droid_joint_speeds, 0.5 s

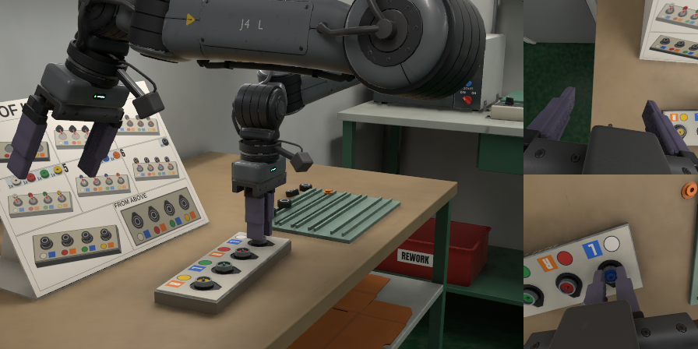R joints -3 19 -43 95 -48 -75 93, 254 -82 46, 1 0 -100, -2 -100 0, 17. L joints -34 13 0 134 0 -75 0, 326 295 228, 42 11 -90, -12 -98 -18, 94. Torso joints 691. Base. Camera -308 916 430, 47 -85 -24, -87 -49 0

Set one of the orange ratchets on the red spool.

[-0.06, -0.04, 0.11, 0.06, -0.09, -0.07, 0.01, 0.72, 0.00, 0.00, 0.00, 0.00, 0.00, 0.00, 0.00, 0.00, 0.000, 0.000, 0.000, 0.000]
